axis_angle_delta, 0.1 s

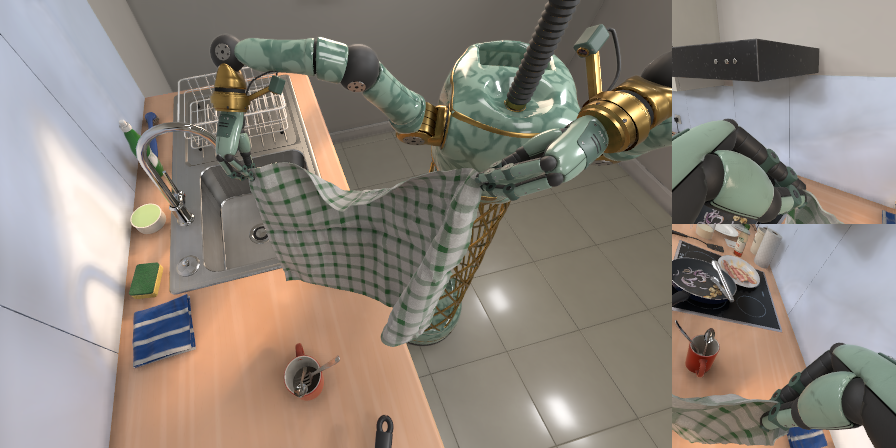R 310 -483 1306, 2 22 -98, 97 -23 -3, 0, tips 14 35 106, 18 44 106, 2 40 105. L 405 -112 1471, 0 -76 -65, -96 18 -22, 0, tips 13 -34 105, 17 -40 105, 3 -36 105. Camera 691 -212 1771, -54 -16 -83, -22 98 -4

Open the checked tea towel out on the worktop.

right position: -0.9 -2.8 2.0; rotation: -0.94 0.05 -0.34 8.3; thumb: 0.2 2.8 -1.1; index: -0.2 -1.6 -0.7; middle: 0.1 -0.6 -0.3
left position: -0.2 1.4 -3.8; rotation: 0.93 -0.36 -0.06 8.0; thumb: 0.2 -2.0 -1.0; index: -0.1 1.5 -0.8; middle: 0.2 0.5 -0.3
